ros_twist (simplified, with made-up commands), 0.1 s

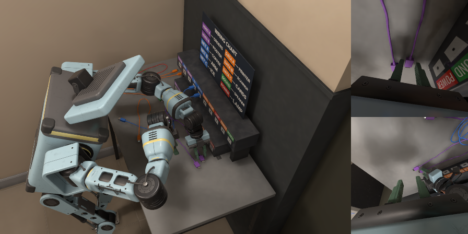R 458 -123 204, 35 1 -94, 1 100 1, 34. L 600 -47 26, 18 -32 -93, 97 19 12, 30. Base. Camera 320 -1017 1388, 10 67 -74, 99 -14 1

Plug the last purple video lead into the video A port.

right_twist: {linear: {x: 0.000, y: 0.000, z: 0.000}, angular: {x: 0.00, y: 0.00, z: 0.00}}
right_gripper: {position: 0.034}
left_twist: {linear: {x: -0.005, y: -0.001, z: -0.014}, angular: {x: 0.00, y: 0.00, z: 0.00}}
left_gripper: {position: 0.030}
cmd_vel: {linear: {x: 0.000, y: 0.000}, angular: {z: 0.00}}
